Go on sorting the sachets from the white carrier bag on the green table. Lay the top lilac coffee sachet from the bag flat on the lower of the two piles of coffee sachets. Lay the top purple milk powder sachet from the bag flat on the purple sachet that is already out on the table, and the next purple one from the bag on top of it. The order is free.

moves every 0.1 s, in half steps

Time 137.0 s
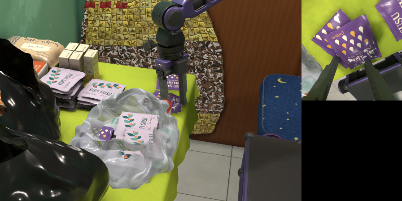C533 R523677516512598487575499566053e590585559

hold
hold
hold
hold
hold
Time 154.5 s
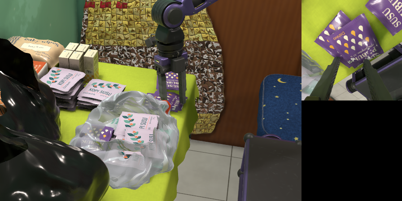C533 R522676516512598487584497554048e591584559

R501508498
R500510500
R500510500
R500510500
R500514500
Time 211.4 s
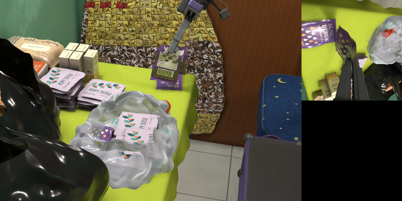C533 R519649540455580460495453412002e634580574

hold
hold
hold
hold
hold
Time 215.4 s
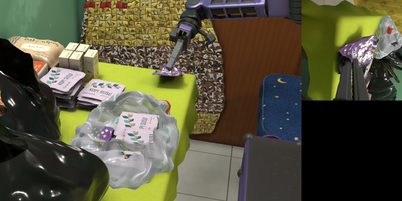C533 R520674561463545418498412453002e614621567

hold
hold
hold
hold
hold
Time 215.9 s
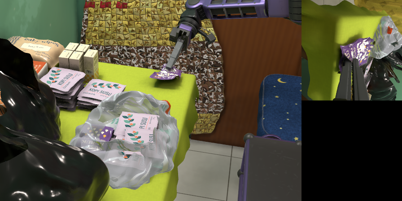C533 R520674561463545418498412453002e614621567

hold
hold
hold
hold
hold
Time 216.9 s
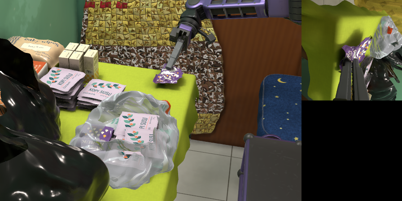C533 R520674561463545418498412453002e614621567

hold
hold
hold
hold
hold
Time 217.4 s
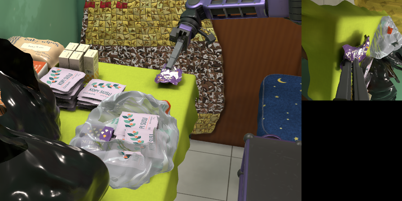C533 R520674561463545418498412453002e614621567

hold
hold
hold
hold
hold
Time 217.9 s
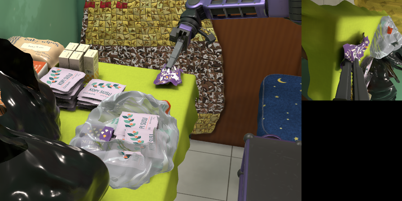C533 R520674561463545418498412453002e614621567

hold
hold
hold
hold
hold
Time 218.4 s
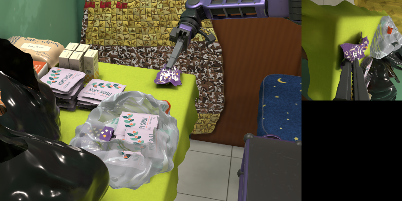C533 R520674561463545418498412453002e614621567

hold
hold
hold
hold
hold
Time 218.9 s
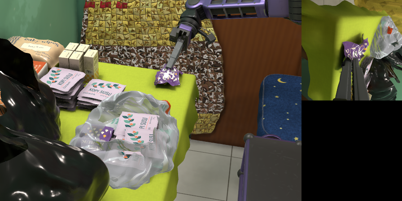C533 R520674561463545418498412453002e614621567

hold
hold
hold
hold
hold
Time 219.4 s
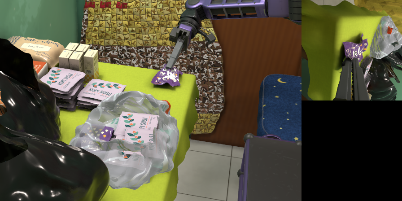C533 R520674561463545418498412453002e614621567

hold
hold
hold
hold
hold
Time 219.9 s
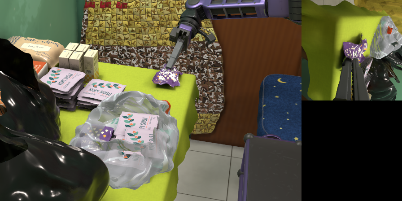C533 R520674561463545418498412453002e614621567

hold
hold
hold
hold
hold
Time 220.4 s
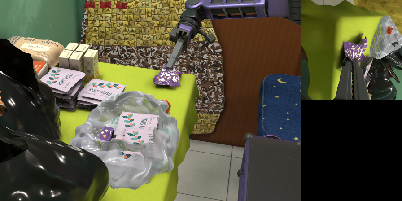C533 R520674561463545418498412453002e614621567

hold
hold
hold
hold
hold
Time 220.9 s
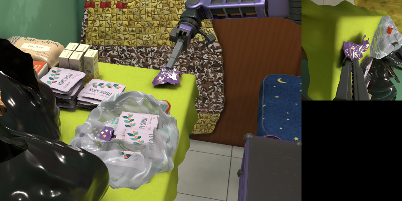C533 R520674561463545418498412453002e614621567

hold
hold
hold
hold
hold
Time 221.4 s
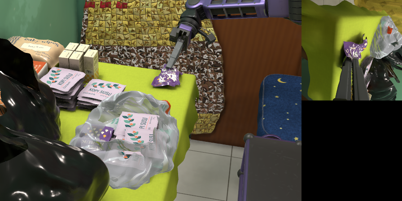C533 R520674561463545418498412453002e614621567

hold
hold
hold
hold
hold
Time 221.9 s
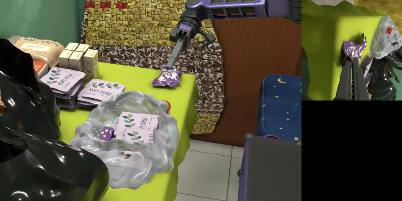C533 R520674561463545418498412453002e614621566

hold
hold
hold
hold
hold
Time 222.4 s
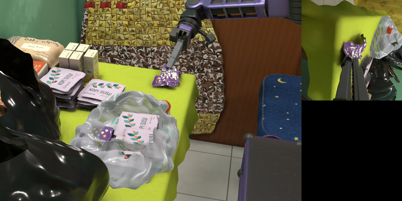C533 R520673561463545418498412453002e614621567

hold
hold
hold
hold
hold
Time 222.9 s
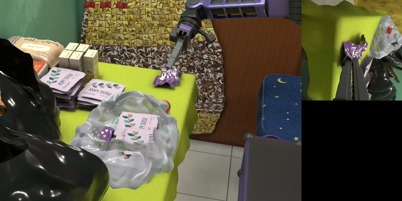C533 R520674561463545418498412453002e614621567

hold
hold
hold
hold
hold
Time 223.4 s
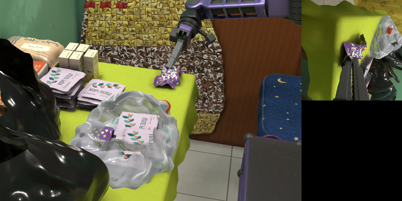C533 R520674561463545418498412453002e614621567

hold
hold
hold
hold
hold
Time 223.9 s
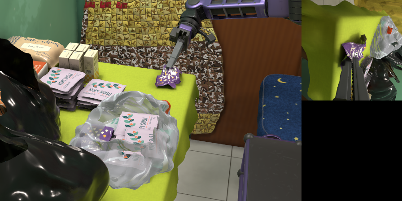C533 R520674561463545418498412453002e614621566

hold
hold
hold
hold
hold
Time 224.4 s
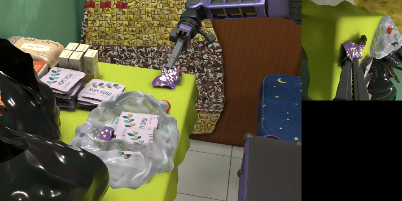C533 R520674561463545418498412453002e614621566

hold
hold
hold
hold
hold
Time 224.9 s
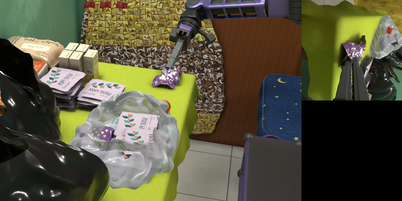C533 R520674561463545418498412453002e614621567

hold
hold
hold
hold
hold
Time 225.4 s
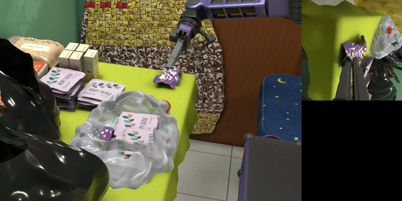C533 R520674561463545418498412453002e614621567

hold
hold
hold
hold
hold
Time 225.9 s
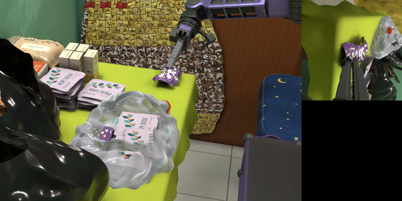C533 R520674561463545418498412453002e614621567

hold
hold
hold
hold
hold
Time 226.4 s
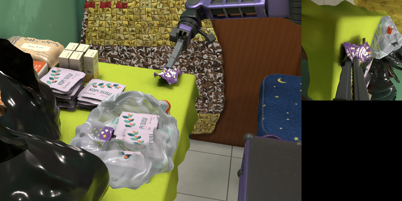C533 R520674561463545418498412453002e614621567

hold
hold
hold
hold
hold
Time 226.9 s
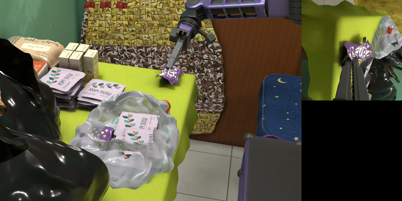C533 R520674561463545418498412453002e614621567

hold
hold
hold
hold
hold
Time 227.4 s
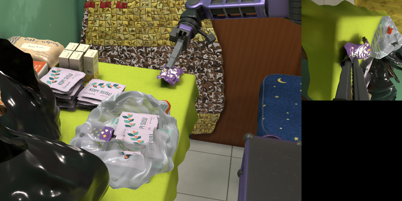C533 R520674561463545418498412453003e614621567

hold
hold
hold
hold
hold
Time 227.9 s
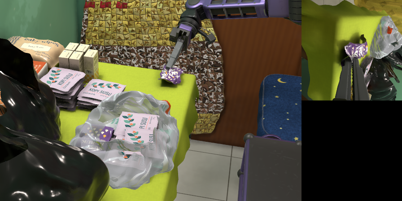C533 R520674561463545418498412453002e614621567

hold
hold
hold
hold
hold
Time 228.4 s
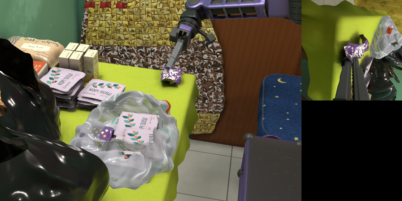C533 R520674561463545418498412453002e614621567

hold
hold
hold
hold
hold
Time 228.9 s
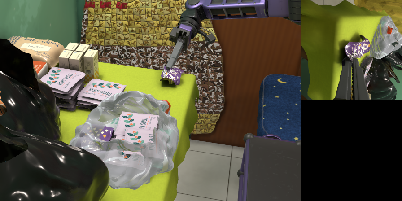C533 R520674561463545418498412453002e614621567

hold
hold
hold
hold
hold
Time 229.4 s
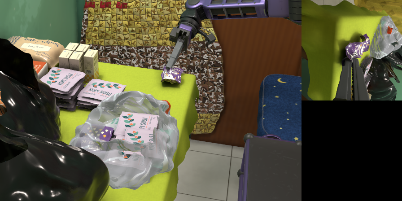C533 R520674561463545418498412453002e614621567

hold
hold
hold
hold
hold
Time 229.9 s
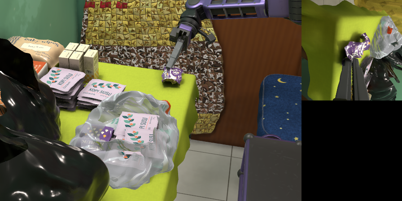C533 R520674561463545418498412453002e614621567

hold
hold
R500502500500500500509
R499498497
R500494496500500500513
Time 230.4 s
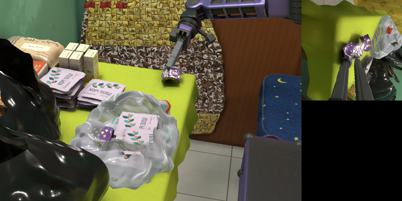C533 R520673560463544418498412453011e614621567

R502494497
R500498500
R500498504
R500498509
hold
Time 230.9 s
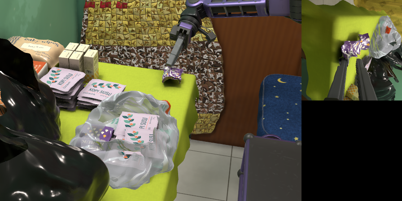C533 R520672561463545418498412453017e615620567

R501500503
hold
hold
hold
hold
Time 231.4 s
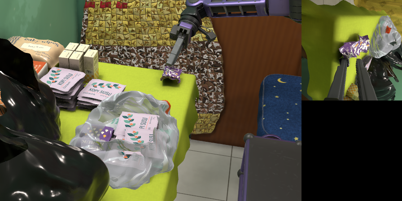C533 R520672561463545418498412453017e615620567

hold
hold
hold
hold
hold
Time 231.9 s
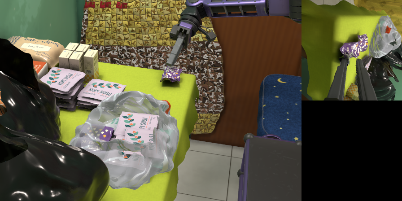C533 R520672561463545418498412453017e615620567

hold
hold
hold
hold
hold
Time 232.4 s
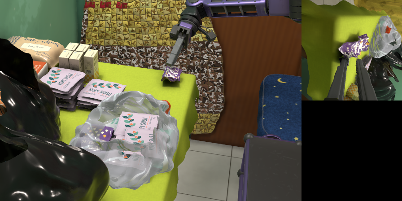C533 R520672561463545418498412453017e615620567

hold
hold
hold
hold
hold
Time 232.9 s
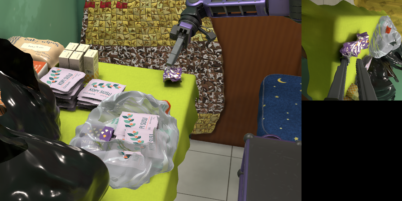C533 R520672561463545418498412453017e614620567

hold
hold
hold
hold
hold
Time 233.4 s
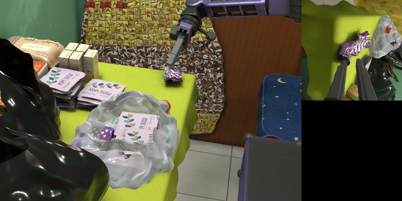C533 R520672561463545418498412453017e614620567

hold
hold
hold
hold
hold
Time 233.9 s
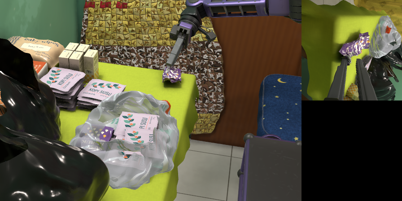C533 R520672561463545418498412453017e614620567

hold
hold
hold
hold
hold
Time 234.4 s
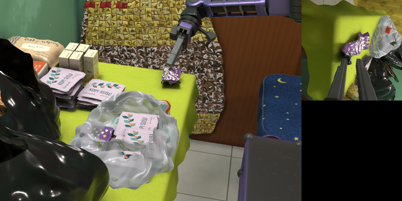C533 R520672561463545418498412453017e614620567

hold
hold
hold
hold
hold
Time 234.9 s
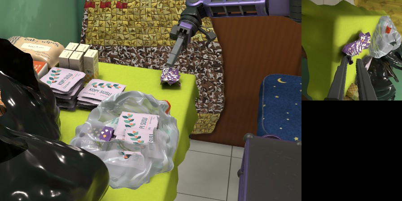C533 R520672561463545418498412453017e614620567

hold
hold
hold
hold
hold
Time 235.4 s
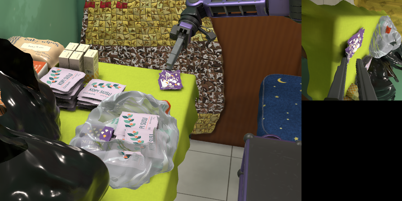C533 R520672561463545418498412453017e615620567

hold
hold
hold
hold
hold
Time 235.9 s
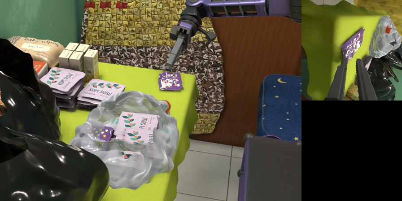C533 R520672561463545418498412453017e614620567

hold
hold
hold
hold
hold
hold
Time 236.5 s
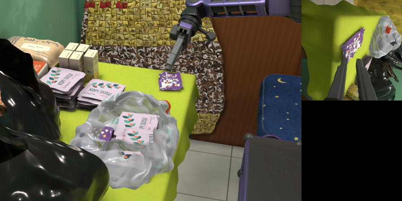C533 R520672561463545418498412453017e615620567

R499502506507500499500
R499506513514500499500
R502506517519500499500
R501504519519500499500
R502502522519500499500e507484508
